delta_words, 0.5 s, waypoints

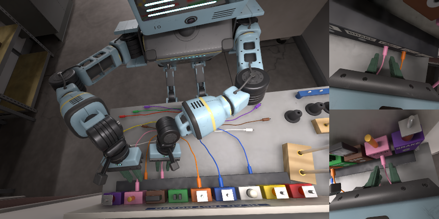R -177 558 4, 16 85 -51, -99 14 -6, 27. L -101 676 42, -20 85 -49, -97 -26 -5, 30. Base. Camera 734, -13 91 40, 99 14 0

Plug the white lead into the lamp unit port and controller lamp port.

R left 25 up 17 away 78 tipaway 2 cw 21 tipleft 2 open 3 L right 80 up 96 away 62 tipaway 2 ccw 20 tipright 3 open 1 B500500500
